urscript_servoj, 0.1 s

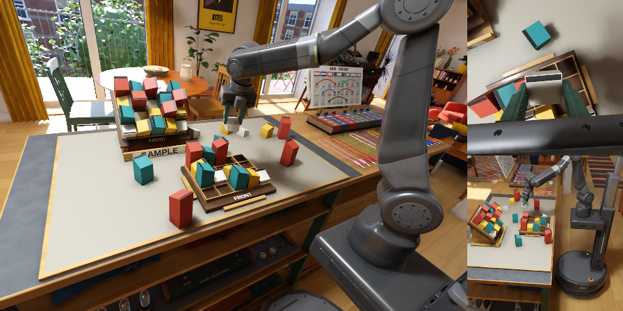R joints -36 31 79 -12 62 57, 559 228 210, 23 -7 -97, -29 -96 0, 43. Torso joints 488. Base. Camera -74 625 515, 71 -48 -51, -48 -87 14
servoj([-0.6205, 0.5372, 1.3768, -0.2114, 1.0857, 1.0005])
rq_move(154)
set_torso([0.488])
set_base([0.000, 0.000, 0.0000])

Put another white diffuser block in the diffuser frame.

servoj([-0.6797, 0.4980, 1.4504, -0.2046, 1.0266, 0.9133])
rq_move(178)
set_base([0.000, 0.000, 0.0001])
